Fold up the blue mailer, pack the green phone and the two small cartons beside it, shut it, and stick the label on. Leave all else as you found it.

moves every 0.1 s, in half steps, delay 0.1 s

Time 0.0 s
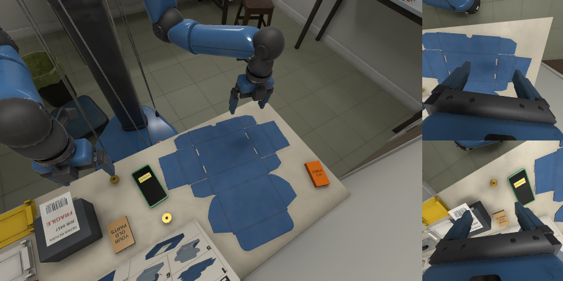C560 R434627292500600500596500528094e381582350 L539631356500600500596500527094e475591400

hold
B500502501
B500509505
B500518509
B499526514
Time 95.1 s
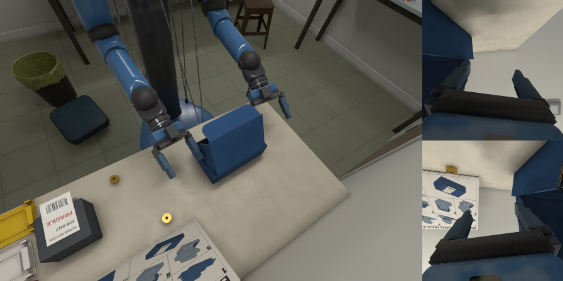C560 R493636303556538427570526567094e416609413 L567641347539543418592479533094e511609467

R512434528499464552460 L527522464532514533497
R522440534497460557500 L526522462532514533500
R522444536497458557500 L523524461531514531497
R534454541498460555500 L515524459532514533500
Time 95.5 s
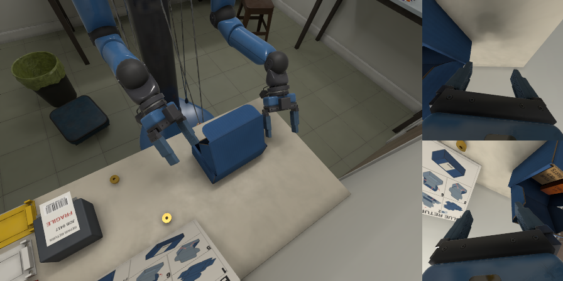C560 R494621309556557440539546580094e419610409 L573645339517567428598496519086e521609449

R550466546499464552500 L507522456532514533497
R570480554499466547500 L496520453531514531500
R587492562499468543500 L487520453529512530497
R593500565498470541500 L473518455527510527500
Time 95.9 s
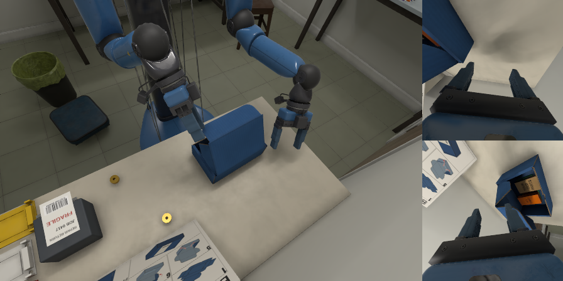C560 R504613319545576454495554584054e430609396 L575650329491584446598517510080e536602427

R592500563500470540500 L460518460523510524497
R586498560499472538500 L445516467518508518500
R573498553499476534500 L432514472514508515497
R543498532501484520500 L427514474513506513500
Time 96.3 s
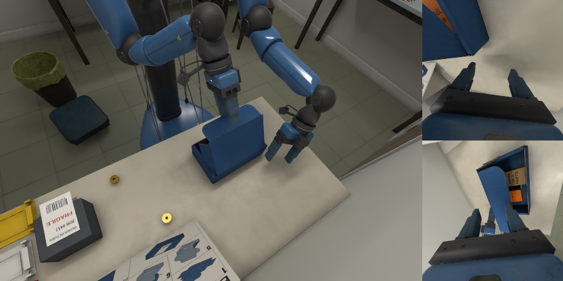C560 R524613333529587461460548578054e449605389 L567654319472588462594533507074e543590410

R514498511 L428510478512504510497
L449506492507504505500
L477502507502502504497
L494500510
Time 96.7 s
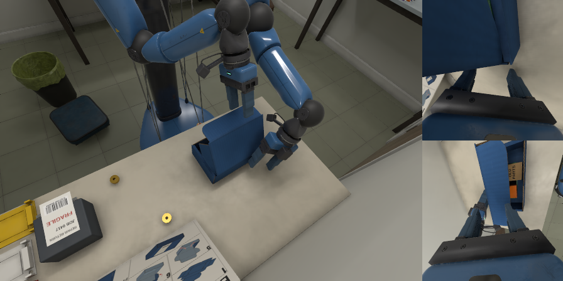C560 R530613337523590463451544575054e455602388 L552657315464589471592540506068e541585403

L501500506500500500497
hold
L500500500500500500497
hold
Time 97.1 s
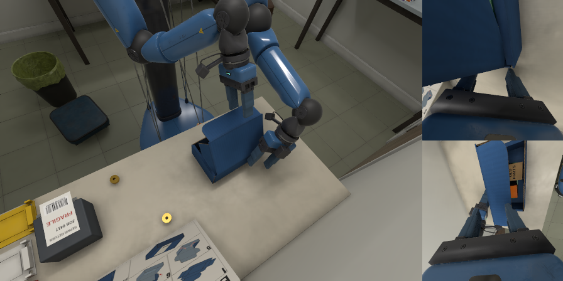C560 R530613337524590463451544575054e455602388 L552657316463588471591540506062e541587404

L500500500500500500497
R498498501
R496498502 L500498500499500498497
R498500501
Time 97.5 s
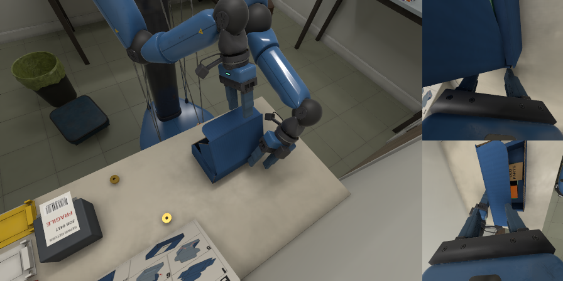C560 R530613337524590463451544575054e455602388 L552657316463588471591541506056e541587404

L498500501500500500497
hold
L500500500500500500497
hold
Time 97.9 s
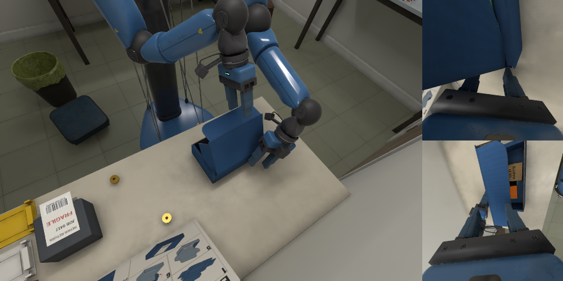C560 R530613337524590463451544575054e455603388 L551657316463588471591540506050e540587404

L500498500500500500497
hold
L500498500500500500497
R500512500
